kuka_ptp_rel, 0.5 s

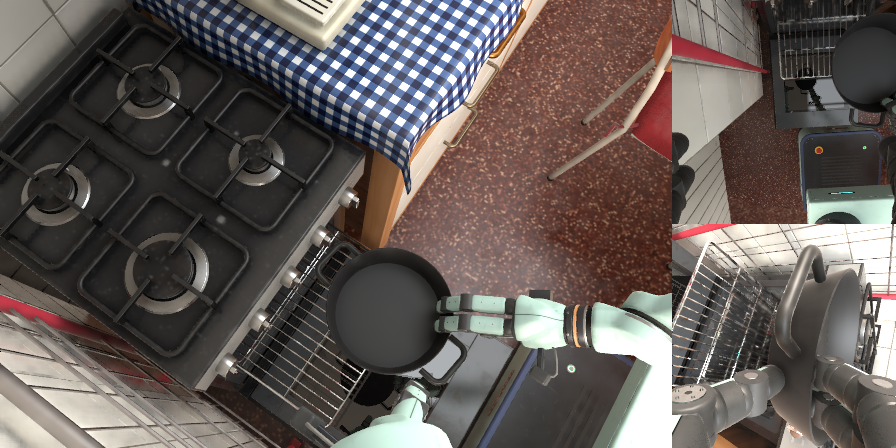R joints -64 26 -27 139 37 -35 -11, 529 71 828, 76 35 -54, 49 22 84, 2, tips 0 -11 176, 15 13 179, -15 15 178. L joints -23 17 -20 61 -62 130 43, 542 318 1088, 0 0 -100, 0 -100 0, 152, tips 0 92 177, 15 -91 178, -15 -91 178. Torso joints 273. Camera 600 296 1732, 18 -27 -95, -83 -56 0

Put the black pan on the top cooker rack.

R: PTP_REL {A1 5.66, A2 20.71, A3 7.13, A4 0.00, A5 3.72, A6 -21.72, A7 20.24}
R: GRIP(0.0)
R: SET_thumb({thumb_x 0.0, thumb_y -1.3, thumb_z 1.1})
R: SET_middle({middle_x 0.0, middle_y -0.5, middle_z -1.0})
